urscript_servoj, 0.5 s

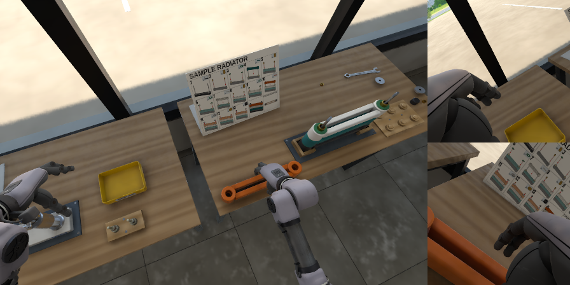R joints -20 2 117 5 -61 -5, 366 -267 83, 0 0 -100, 100 9 0, 68, tips 15 5 124, 24 88 125, 5 88 125, -11 40 66, -27 38 59. L joints 6 36 136 38 -93 33, 450 310 336, 0 -20 -98, -100 0 0, 96, tips 15 12 123, 26 -105 124, 5 -106 125, -16 -106 122, -40 -102 103. Torso joints 602. Base. Head -17 64. Camera 219 -18 874, 42 -13 -90, -30 -96 0
servoj([-0.3461, 0.0285, 2.0503, 0.0850, -1.0595, -0.0916]) # right
rq_move(75) # right
set_thumb([0.015, 0.005, 0.124]) # right
set_index([0.024, 0.088, 0.125]) # right
set_middle([0.005, 0.088, 0.125]) # right
set_ring([-0.011, 0.040, 0.066]) # right
set_little([-0.027, 0.038, 0.059]) # right
servoj([0.0989, 0.6284, 2.3675, 0.6685, -1.6239, 0.5711]) # left
rq_move(0) # left
set_thumb([0.015, 0.012, 0.123]) # left
set_index([0.026, -0.105, 0.124]) # left
set_middle([0.005, -0.106, 0.125]) # left
set_ring([-0.016, -0.106, 0.122]) # left
set_little([-0.040, -0.102, 0.103]) # left
set_torso([0.602])
set_base([0.000, 0.000, 0.0000])
set_head([-0.3000, 1.1197])

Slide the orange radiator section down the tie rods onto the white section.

servoj([-0.3008, 0.0520, 1.8711, 0.1094, -0.9236, -0.0980]) # right
set_index([0.024, 0.089, 0.125]) # right
set_ring([-0.011, 0.040, 0.065]) # right
servoj([0.0985, 0.6292, 2.3676, 0.6692, -1.6237, 0.5716]) # left
set_head([-0.2984, 1.1198])
